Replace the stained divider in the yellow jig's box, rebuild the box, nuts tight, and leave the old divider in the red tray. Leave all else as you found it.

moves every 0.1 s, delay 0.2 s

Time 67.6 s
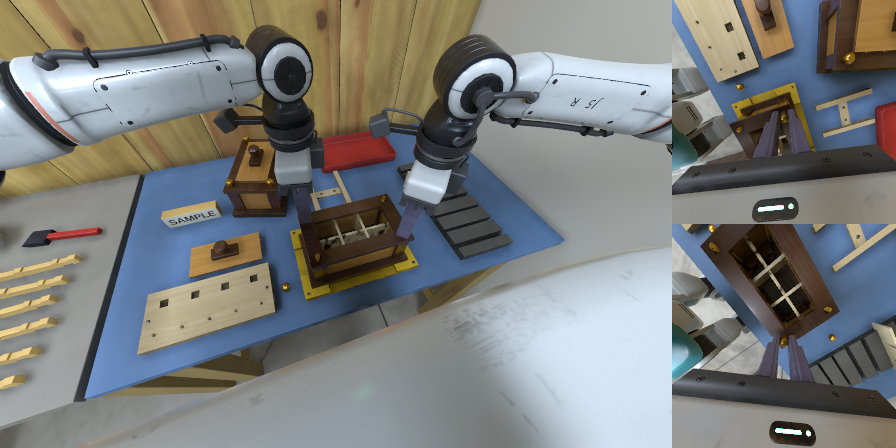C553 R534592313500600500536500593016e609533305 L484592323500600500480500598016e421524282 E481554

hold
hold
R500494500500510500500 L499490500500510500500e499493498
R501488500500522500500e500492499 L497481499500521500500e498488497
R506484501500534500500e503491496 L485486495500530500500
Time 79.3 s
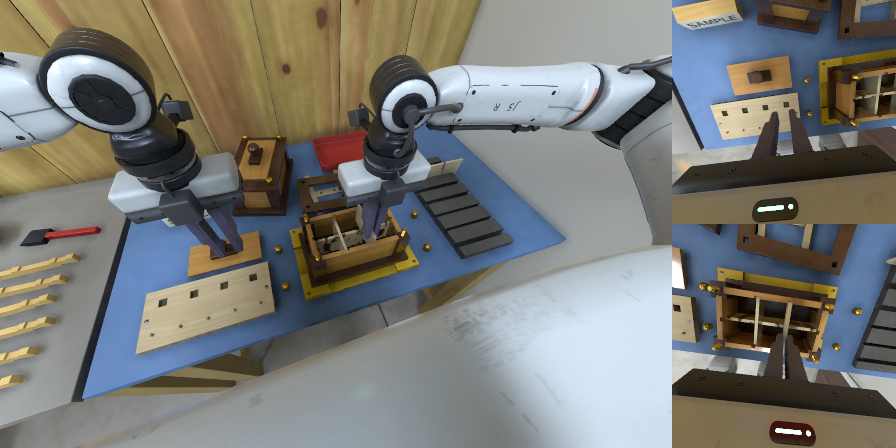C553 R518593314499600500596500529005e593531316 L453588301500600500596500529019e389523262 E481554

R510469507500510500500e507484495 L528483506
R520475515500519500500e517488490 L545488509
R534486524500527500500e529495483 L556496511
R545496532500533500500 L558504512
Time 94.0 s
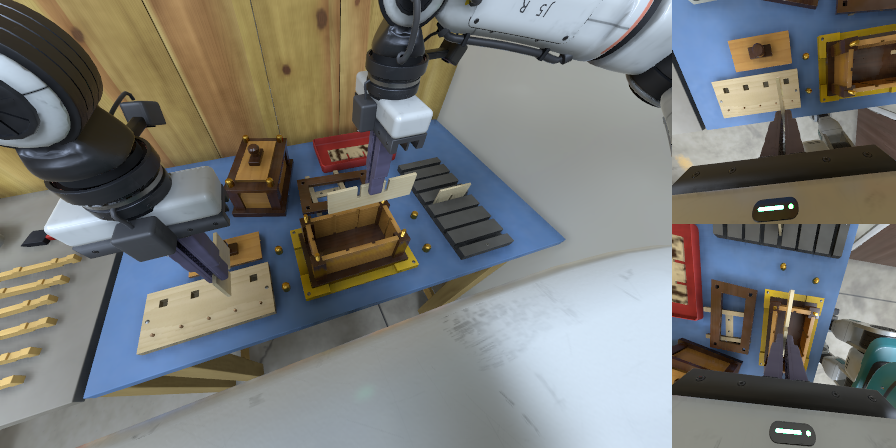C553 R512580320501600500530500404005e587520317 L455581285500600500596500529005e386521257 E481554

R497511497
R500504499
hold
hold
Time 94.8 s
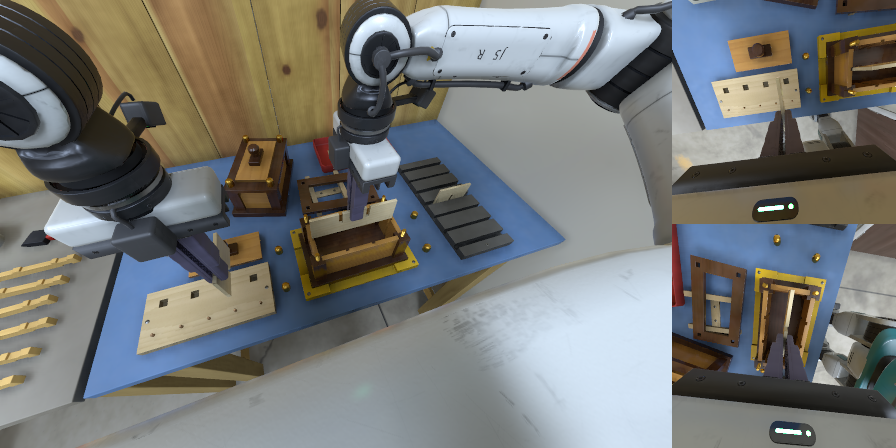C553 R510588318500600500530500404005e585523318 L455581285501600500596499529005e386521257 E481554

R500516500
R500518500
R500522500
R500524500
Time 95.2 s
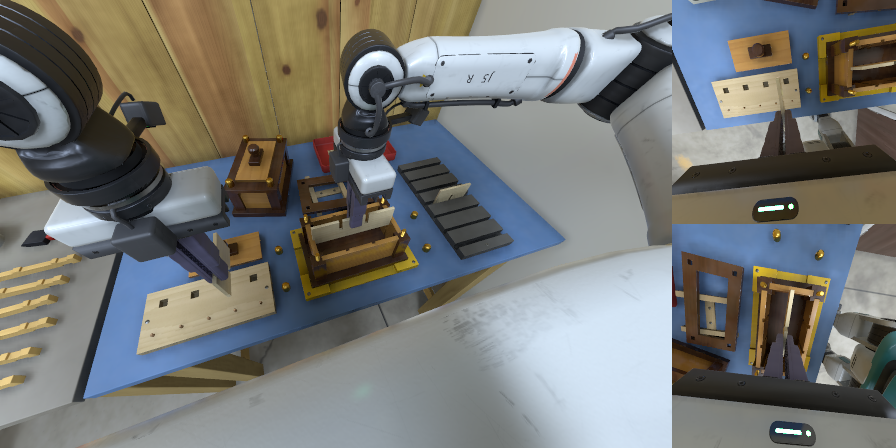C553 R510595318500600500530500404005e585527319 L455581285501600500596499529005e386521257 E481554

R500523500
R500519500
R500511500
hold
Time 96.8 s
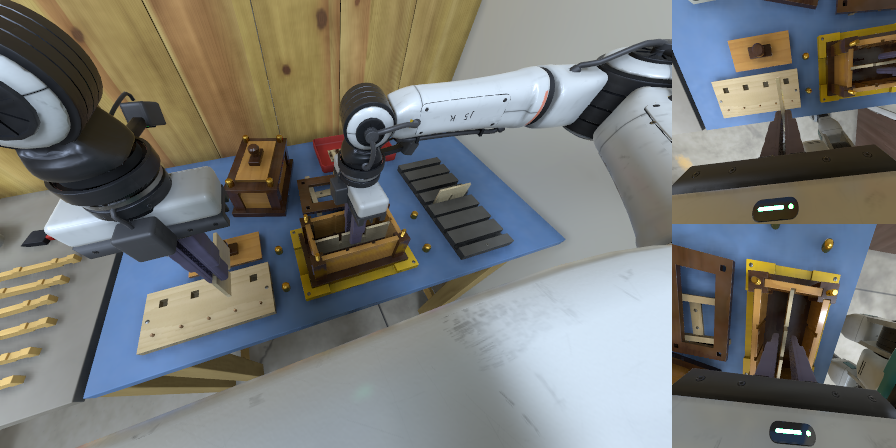C553 R510604318500600500530500404020e585531319 L455581285501600500596499529005e386521257 E481554

R513468508e515484493 L519497510
R530475517 L532495516
R544483525 L543492522
R553493529 L550493526
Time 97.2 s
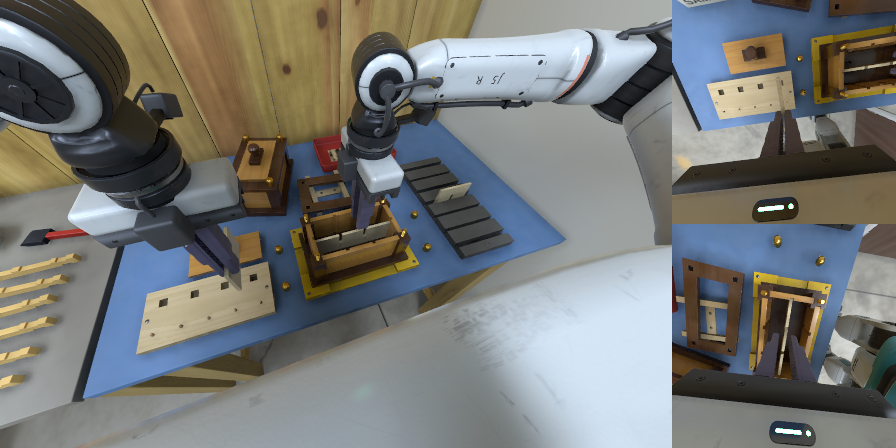C553 R516591322500600500530500404020e592525316 L463580290500600500596500529005e393519264 E481554

R555500531 L552495527e551490530
R554506531 L552498527
R554509531 L552501527
R555511531 L550507526
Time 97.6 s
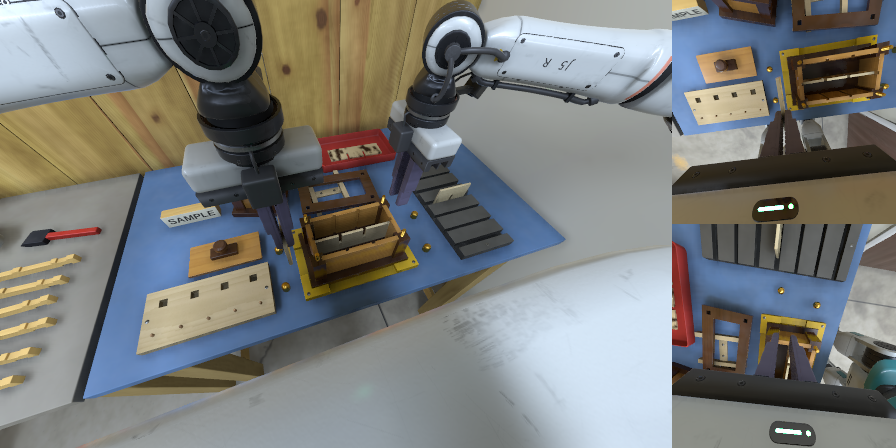C553 R539590335499600500530500404020e609528305 L485578301500600499596501529005e414516277 E481554

R554513531 L544513523
R551515529 L529517515
R547516527 L513518508
R535515520 L503511504
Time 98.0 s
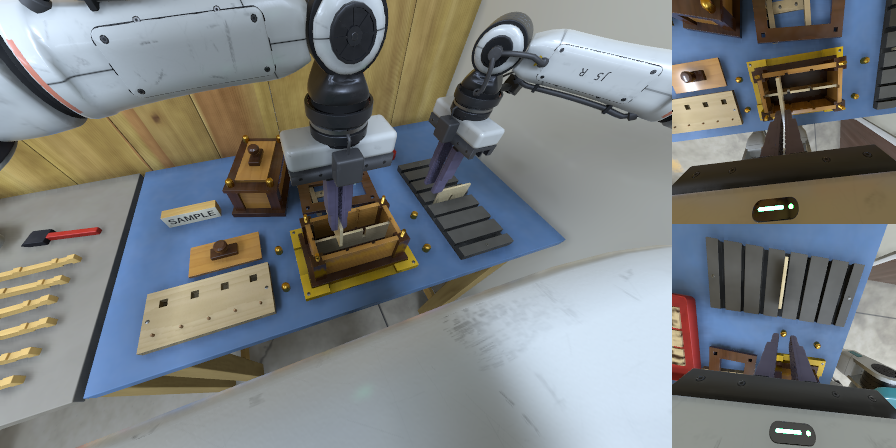C553 R565597349499600499529500404020e617532296 L504584310500600500596500529005e433519283 E481554

R522513513 L500504501500499500500
R510508506
hold
hold
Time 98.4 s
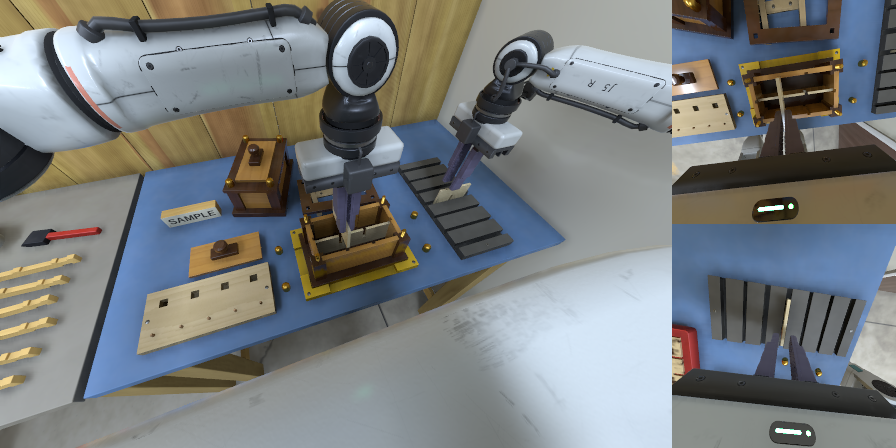C553 R574602354500600500530500404020e619534294 L504586310500600500595500530005e434521284 E481554

L500500500
hold
hold
R500508500500501500500e499498500 L500505500
R501516501 L501511500
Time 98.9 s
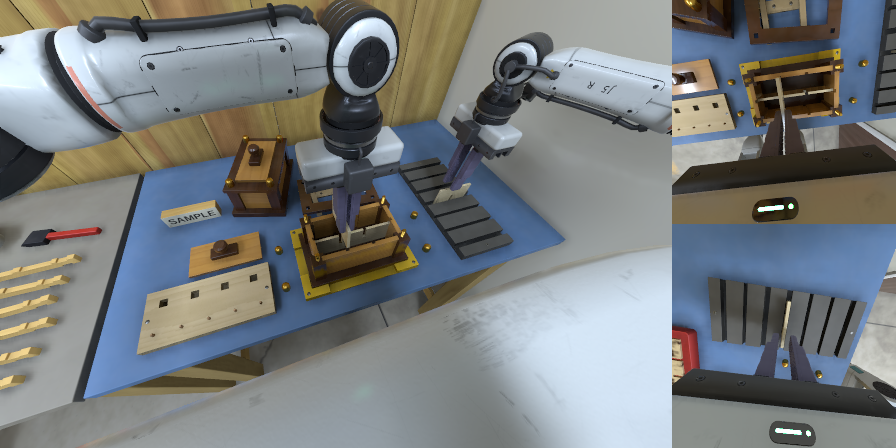C553 R574602354500600500530500404020e619534294 L504586310500600500595500530005e434521284 E481554

R501519501 L501514500
R500517500 L500514500
R500510500 L500516500
R500503500 L500518500
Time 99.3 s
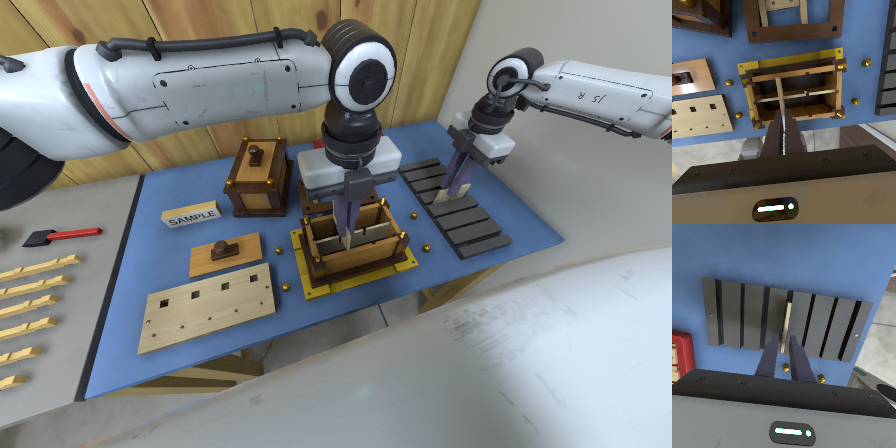C553 R574608354500600500529500404020e619535294 L505591310500600500595500530005e434524284 E481554

L500522499e501508501
L500524500
L500522500
L500519500
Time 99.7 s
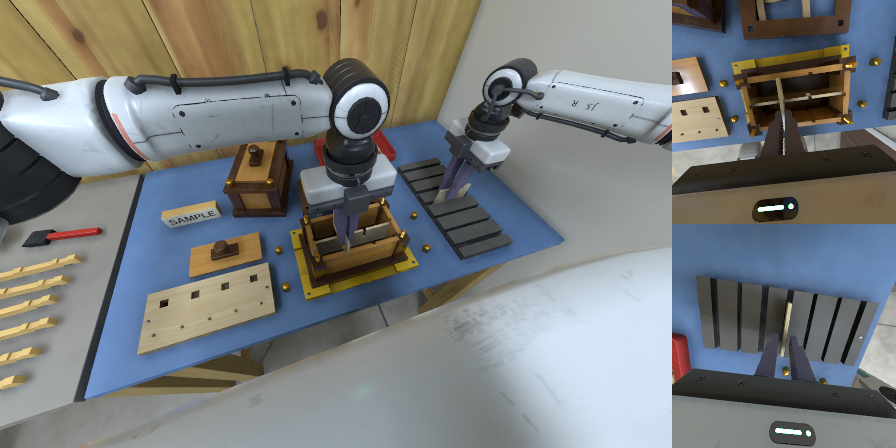C553 R574609354500600500529500404020e619535294 L504600310500600500595500530005e434527285 E481554

L500511500
L500504500
hold
R500500500500500500480
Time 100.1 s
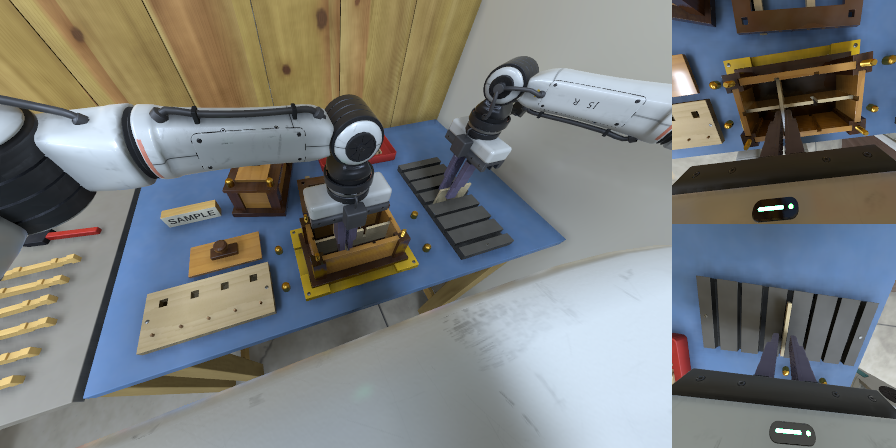C553 R574609354500600500529500404020e619535294 L505605310500600500595500530005e434530285 E481554

hold
hold
hold
hold
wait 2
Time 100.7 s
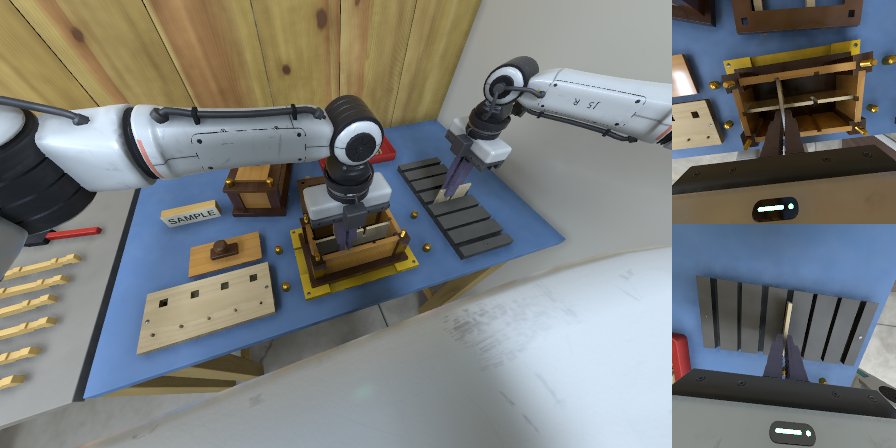C553 R574609354500600500529500404005e619535294 L505605310500600500595500530005e434530285 E481554

hold
L500500500500500500515
hold
hold
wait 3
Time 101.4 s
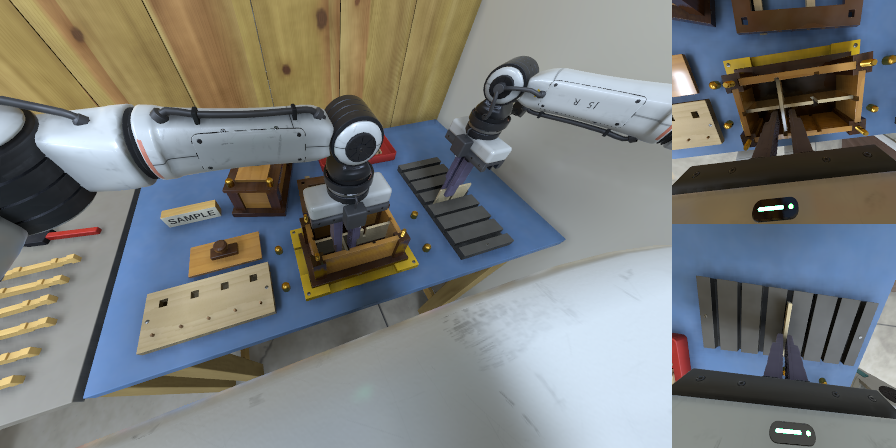C553 R574609354500600500529500404005e619535294 L505605310500600500595500530020e434530285 E481554

R500495500 L500495500
R500485500 L500485500
R495474497500494500500 L499476500500502500500
R488465492500485500500 L499469500500504500500
R478462484500476500500e498488501 L490469498500513500510
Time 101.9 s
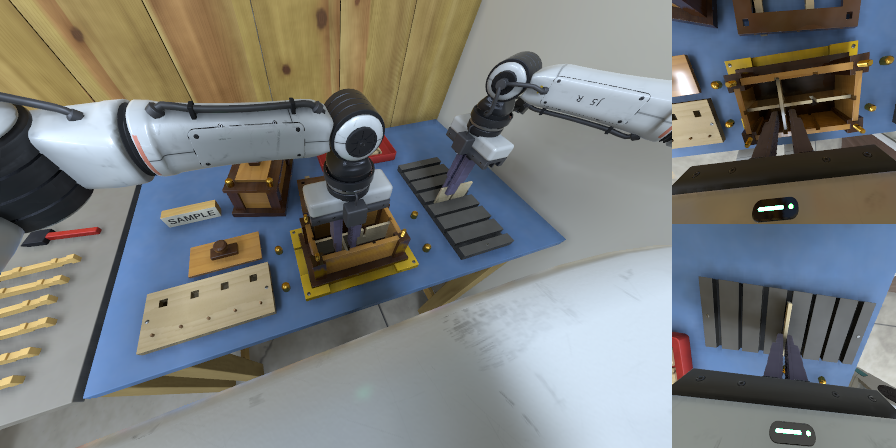C553 R574605354500600500530500404005e619534294 L504601310500600500595500530020e434527285 E481554

R466465476500469500500 L475473495500527500500e475484493
R458470470499465500500 L459480492500539500500
R454475467499465499500 L447488490500545500500
R452479466499465500500 L442496489500548500500
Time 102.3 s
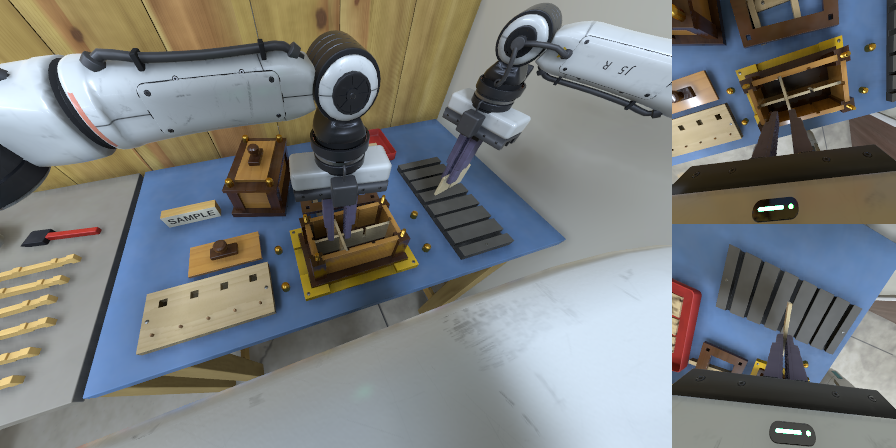C553 R560588344500600501569501428005e618529296 L494588309500600500600500493030e424521282 E481554

R451482465499465500500 L441500488499550501500
R451486465499465500500 L442503488499549501500
R451491465499465500500 L444505489500547501500e455508470
R451497465499466501500 L452505490500540501500e464505472
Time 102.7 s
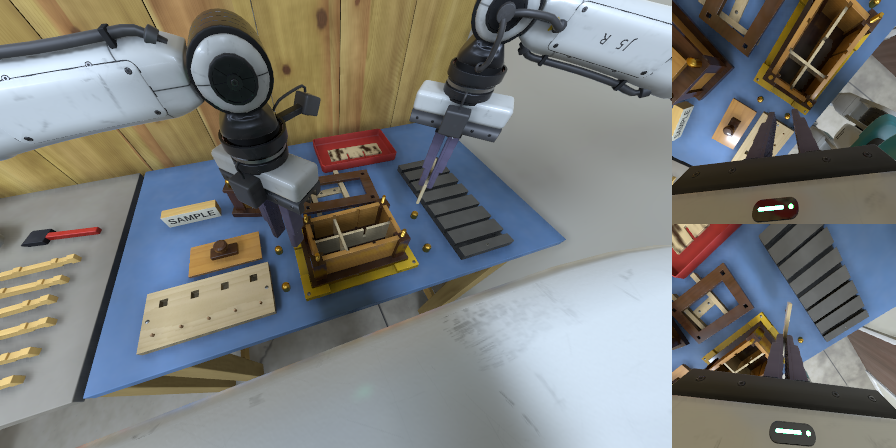C553 R542581331501600501594500466005e609525305 L472587304500600500575500434030e401525272 E481554

R454505467500467501500 L466504493499529501500
R465513474499473501500e472498516 L481503496499517501500
R480517486499481501500 L493502499500507500500
R492514494500490501500 L499500500500502500500
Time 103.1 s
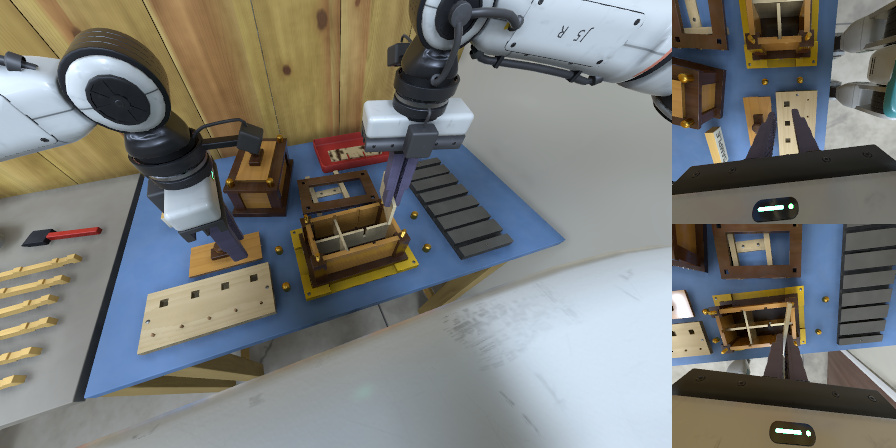C553 R522581317501600501599499517005e595523314 L454589301500600500533500406030e389528263 E481554

R498508498500496501500
hold
hold
hold
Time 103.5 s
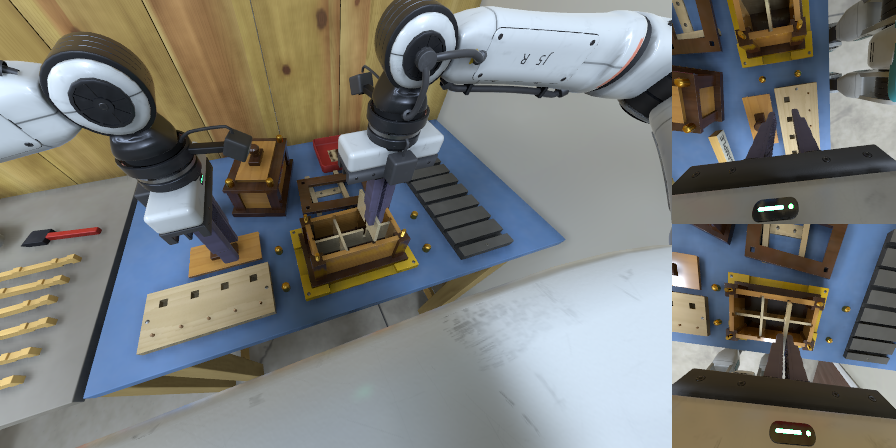C553 R518586314500600500595500530005e593524315 L453589300500600500529500404030e389528262 E481554

R499505501
R499510502
R499513502
R500514501
